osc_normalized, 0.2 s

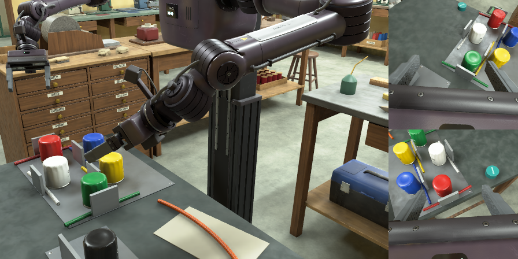R 517 -252 1007, 30 71 -64, 92 -38 1, 93. L 534 279 1021, 38 -73 -57, -88 -47 1, 110. Base. Camera 848 917 1355, -59 -70 -40, -77 64 1

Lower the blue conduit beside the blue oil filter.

[0.069, -0.125, 0.069, 0.085, -0.028, -0.102, -0.99, 0.000, 0.000, 0.000, 0.000, 0.000, 0.000, -1.00, 0.000, 0.000, 0.000]
